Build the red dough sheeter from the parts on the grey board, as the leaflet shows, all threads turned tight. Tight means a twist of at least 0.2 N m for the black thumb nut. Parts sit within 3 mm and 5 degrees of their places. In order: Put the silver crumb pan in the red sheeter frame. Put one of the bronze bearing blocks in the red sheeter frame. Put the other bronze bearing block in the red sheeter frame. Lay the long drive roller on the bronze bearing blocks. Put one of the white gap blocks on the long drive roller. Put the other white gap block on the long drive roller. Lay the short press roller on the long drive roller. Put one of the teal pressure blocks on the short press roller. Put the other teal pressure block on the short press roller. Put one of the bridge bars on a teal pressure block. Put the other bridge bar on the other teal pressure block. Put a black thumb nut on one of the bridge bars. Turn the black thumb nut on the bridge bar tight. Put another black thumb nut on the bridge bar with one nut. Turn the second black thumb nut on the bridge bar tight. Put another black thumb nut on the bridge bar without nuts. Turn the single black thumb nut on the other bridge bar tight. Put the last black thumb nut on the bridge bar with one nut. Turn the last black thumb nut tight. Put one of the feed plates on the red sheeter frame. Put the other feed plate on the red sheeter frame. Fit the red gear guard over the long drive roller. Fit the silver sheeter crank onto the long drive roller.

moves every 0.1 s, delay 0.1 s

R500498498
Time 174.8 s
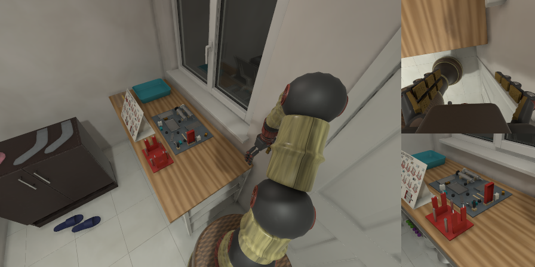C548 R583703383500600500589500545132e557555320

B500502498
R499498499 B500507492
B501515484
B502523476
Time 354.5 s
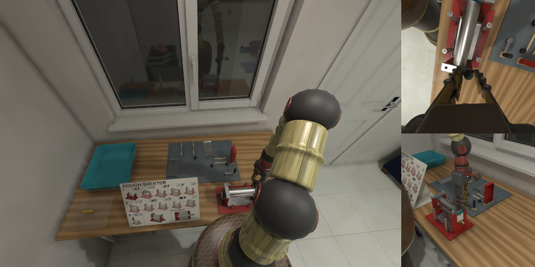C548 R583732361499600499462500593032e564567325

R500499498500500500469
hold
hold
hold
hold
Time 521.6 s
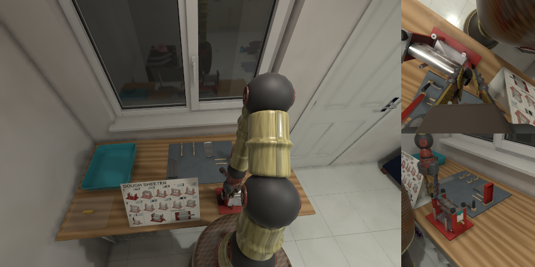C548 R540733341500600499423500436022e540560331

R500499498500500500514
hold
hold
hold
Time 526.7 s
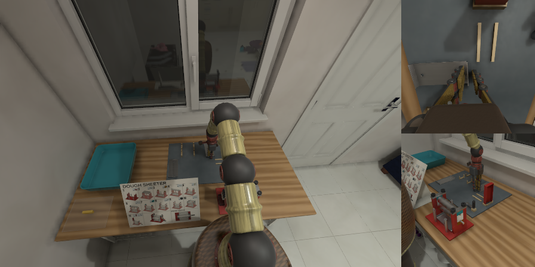C548 R521769431501600499510499401021e526613372

hold
hold
hold
R500498498500500500480
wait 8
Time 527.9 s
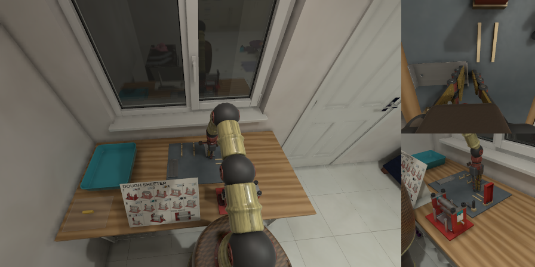C548 R521769431501600499510499401020e526613372

hold
hold
hold
hold
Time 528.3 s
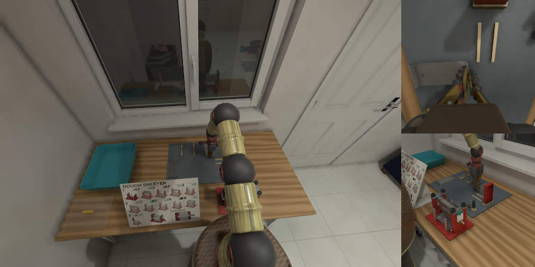C548 R521769431501600499510499401003e526613372

hold
hold
hold
R500491498
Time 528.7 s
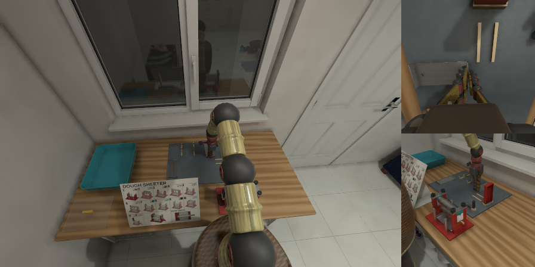C548 R521769431501600499510499401002e526613372

R501478498500499500500
R507470492501494500500
R517471482501487500500
R528475471500479500500
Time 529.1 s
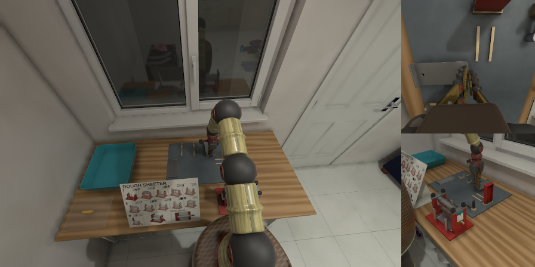C548 R523762430501600500514500401002e527606370

R537478464499472500500
R542480458499468500500
R544481456499466500500
R544480457500466499500
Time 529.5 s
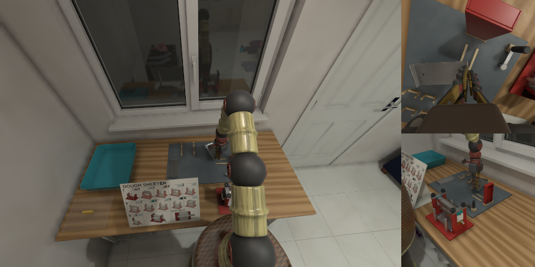C548 R537753416500600500550500414002e536592364

R544480456500466499500
R543480456499466499500
R543481456499466499500
R544481457499466499500
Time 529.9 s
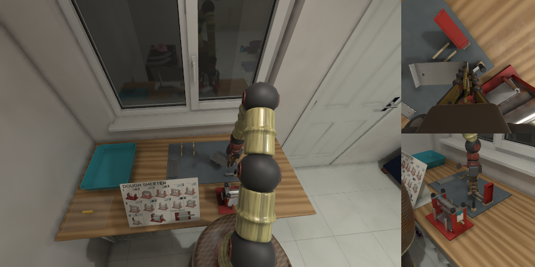C548 R555745397500600501586501449002e549580355

R543481457499467500500
R537483463499471500500
R528488471499478499500
R518496481499486499500
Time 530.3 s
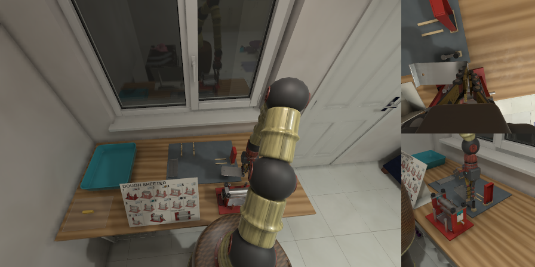C548 R572738380499600501600501495002e561571345

R508506488500493499500
R503510487
R502507479500500500500
R502501477
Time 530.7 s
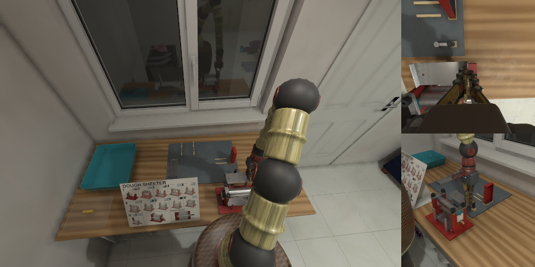C548 R578740372500600500600500509002e566571343

R501499483
R501499491
hold
hold
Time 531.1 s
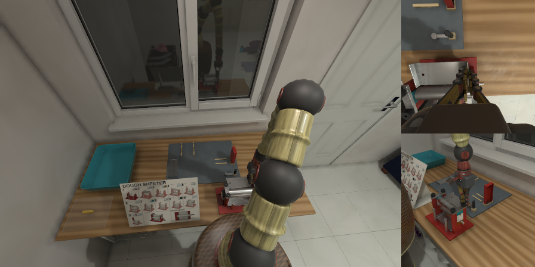C548 R578741367500600500600500508002e567571342

hold
hold
hold
hold
